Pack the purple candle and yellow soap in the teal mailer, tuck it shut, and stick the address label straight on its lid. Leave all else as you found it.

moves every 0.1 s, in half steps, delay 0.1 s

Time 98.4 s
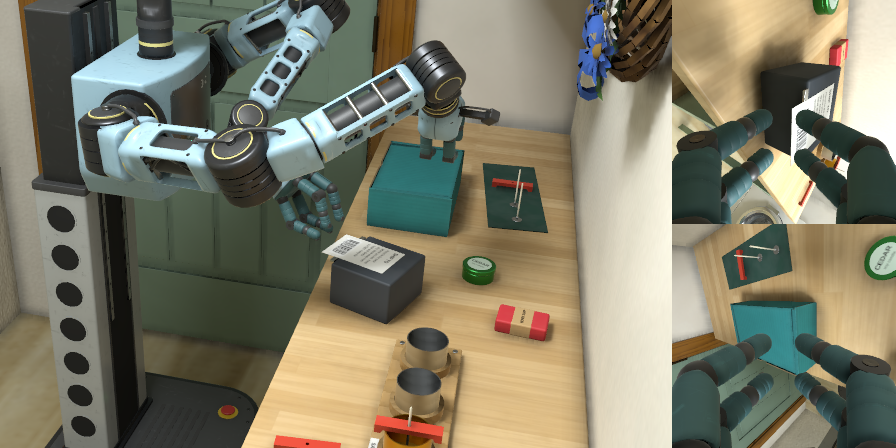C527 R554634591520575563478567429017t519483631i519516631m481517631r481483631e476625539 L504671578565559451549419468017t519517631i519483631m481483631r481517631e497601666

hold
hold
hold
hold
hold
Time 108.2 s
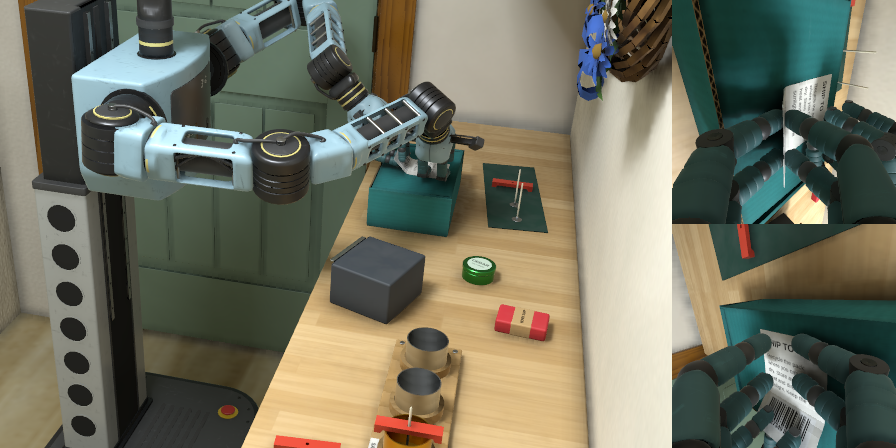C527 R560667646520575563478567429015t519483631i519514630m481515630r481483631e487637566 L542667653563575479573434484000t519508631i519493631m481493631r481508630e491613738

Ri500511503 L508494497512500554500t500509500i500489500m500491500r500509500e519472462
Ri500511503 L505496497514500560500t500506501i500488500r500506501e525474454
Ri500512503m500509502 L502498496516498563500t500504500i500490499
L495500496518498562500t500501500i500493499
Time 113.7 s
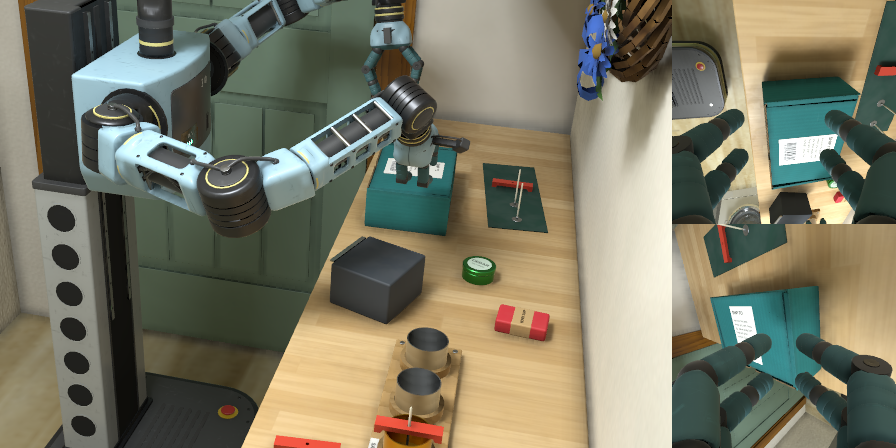C527 R547652605520575563478566429018t519483631i519517631m481517631r481483631e473635534 L539645691513596476597482483062t519539631i519461631m481461631r481539631e477618751

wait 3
L496498498
L494498499
hold
hold
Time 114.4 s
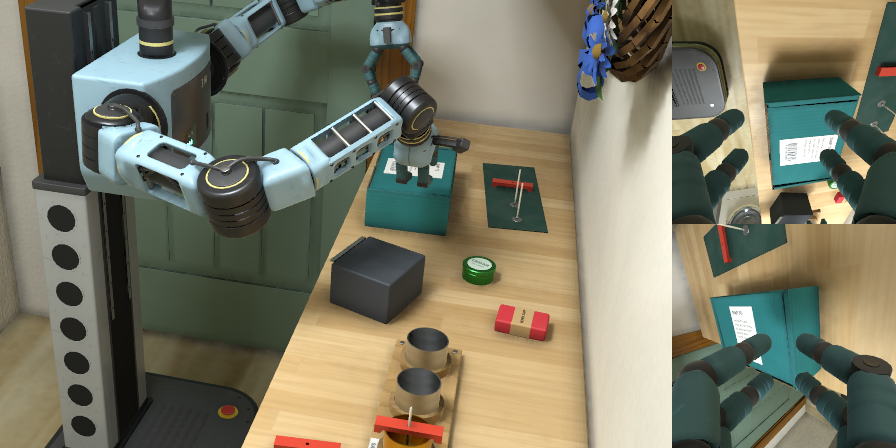C527 R547652605520575563478566429018t519483631i519517631m481517631r481483631e473635534 L539645691513596476597482483062t519539631i519461631m481461631r481539631e477618751

L497498499
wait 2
R492496495t500488500i500512500m500512500r500487500
R488492491t500482500i500518500m500518500r500481500
R479486485r500484500
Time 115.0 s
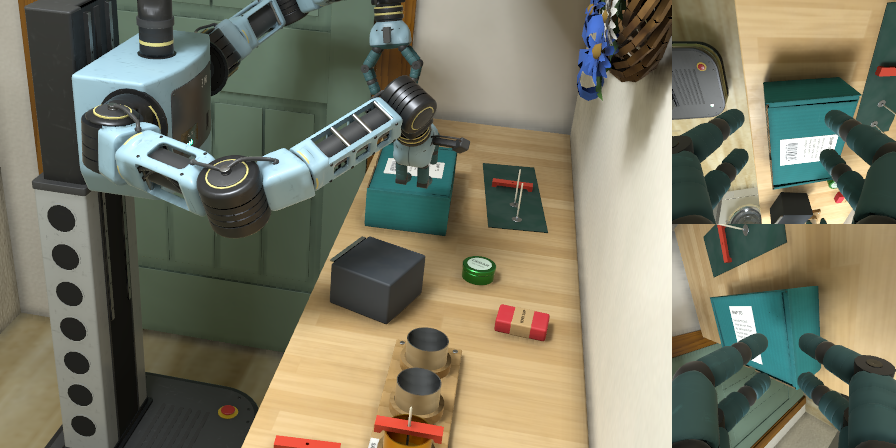C527 R546652605520575563478566429043t519470631i519529631m481529632r481470631e472635533 L539645691513596476597482483062t519539631i519461631m481461631r481539631e477618751

R469482481t500492500
R461476475
R454472472i500502500
R454472472e470486471
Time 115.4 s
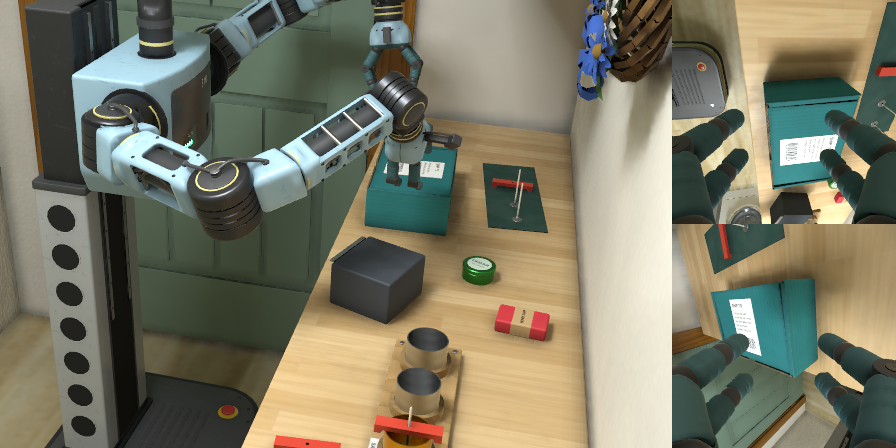C527 R541649602521575563478567429054t519465631i519535631m481535631r481465631e469635529 L539645691513596476597482483062t519539631i519461631m481461631r481539631e477618751

R458474474m500501500
R467480478
R475484483
hold
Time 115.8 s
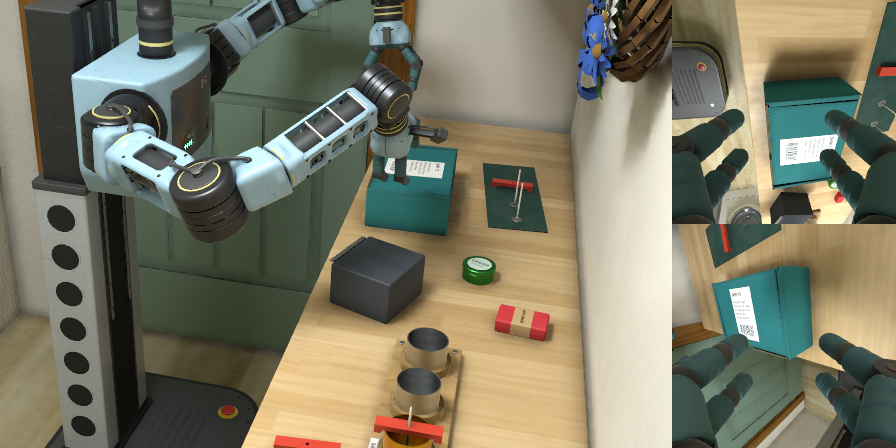C527 R536645598521575563478567429054t519465631i519535631m481535631r481465631e464633525 L539645691513596476597482483062t519539631i519461631m481461631r481539631e477618751

hold
hold
hold
hold
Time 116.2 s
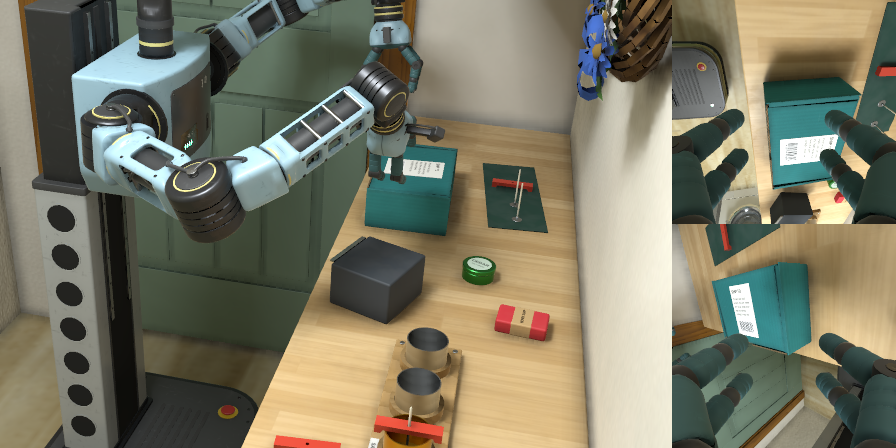C527 R535645598520575563478566429054t519465631i519535631m481535631r481465631e464633525 L539645691513596476597482483062t519539631i519461631m481461631r481539631e477618751

hold
hold
hold
hold
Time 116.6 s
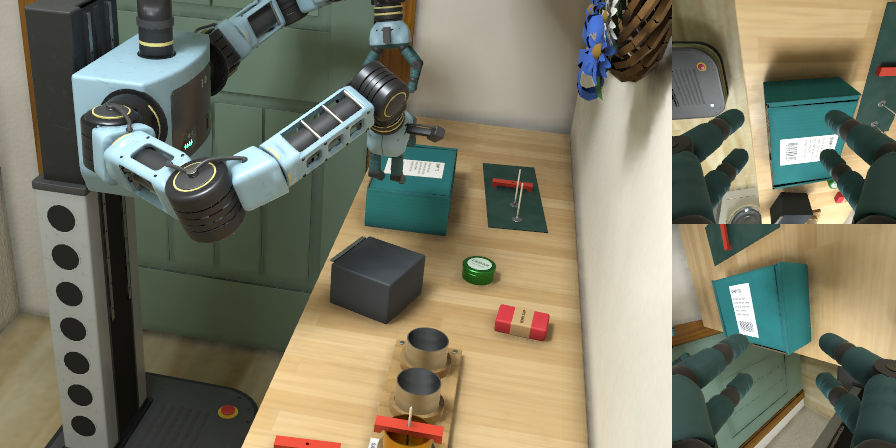C527 R535645598520575563478566429054t519465631i519535631m481535631r481465631e464633525 L539645691513596476597482483062t519539631i519461631m481461631r481539631e477618751

hold
hold
hold
hold
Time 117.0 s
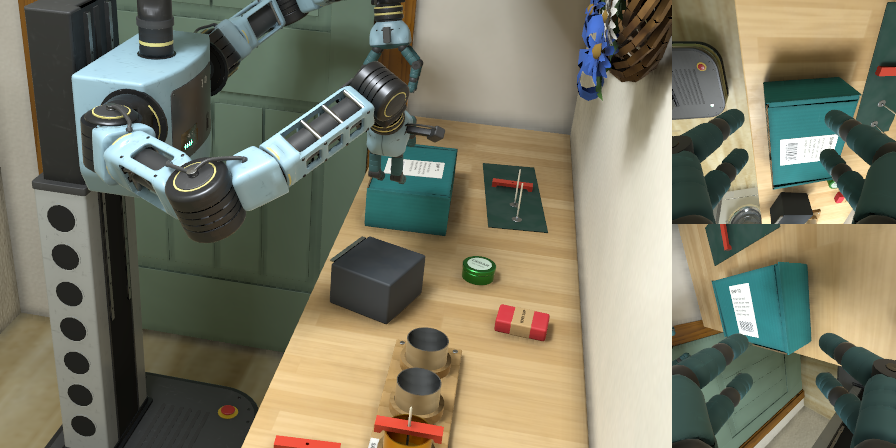C527 R535645598520575563478566429054t519465631i519535631m481535631r481465631e464633525 L539645691513596476597482483062t519539631i519461631m481461631r481539631e477618751

done
